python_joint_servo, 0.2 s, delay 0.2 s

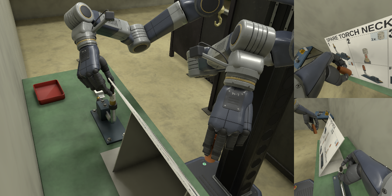R joints 26 60 -43 72 85 -94 -11, 513 -70 185, -43 31 -85, 59 81 0, 13, tips 15 27 124, 15 66 126, 7 44 71, -10 40 64, -22 40 57. L joints -55 65 63 128 -69 -92 -21, 402 268 206, 0 0 -100, -77 -64 0, 17, tips 16 -30 124, 24 -62 126, 6 -61 126, -10 -43 56, -22 -42 51. Torso joints 572. Base. Camera 720 545 607, -39 -72 -58, -89 45 4
right.servo_j([0.459, 1.044, -0.752, 1.249, 1.476, -1.636, -0.195])
right.gripper.move(0.013)
right.move_thumb(0.015, 0.027, 0.124)
right.move_index(0.015, 0.066, 0.126)
right.move_middle(0.007, 0.044, 0.071)
right.move_ring(-0.010, 0.040, 0.064)
right.move_little(-0.022, 0.040, 0.057)
left.servo_j([-0.956, 1.129, 1.096, 2.240, -1.202, -1.605, -0.358])
left.gripper.move(0.017)
left.move_thumb(0.016, -0.030, 0.124)
left.move_index(0.024, -0.062, 0.126)
left.move_middle(0.006, -0.061, 0.126)
left.move_ring(-0.010, -0.043, 0.056)
left.move_little(-0.022, -0.042, 0.051)
torso.move(0.572)
base.move(0.000, 0.000, 0.000)

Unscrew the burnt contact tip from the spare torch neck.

right.servo_j([0.520, 1.018, -0.836, 1.543, 1.221, -1.548, -0.016])
right.move_thumb(0.015, 0.026, 0.124)
right.move_index(0.015, 0.066, 0.125)
right.move_middle(0.007, 0.044, 0.073)
right.move_ring(-0.010, 0.040, 0.065)
right.move_little(-0.021, 0.040, 0.059)
left.gripper.move(0.002)
left.move_thumb(0.017, -0.045, 0.120)
left.move_index(0.022, -0.052, 0.123)
left.move_middle(0.006, -0.055, 0.123)
left.move_ring(-0.010, -0.044, 0.056)
